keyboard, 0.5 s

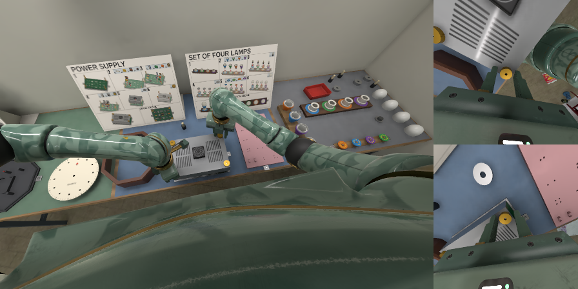R 17 559 335, 0 100 0, 98 0 -20, 36. L -171 557 162, -1 100 0, 48 0 -88, 36. Base. Camera 629, 0 89 45, 100 0 0

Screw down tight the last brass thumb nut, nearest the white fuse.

R> r14 w1 z14 L> d1 r15 z15
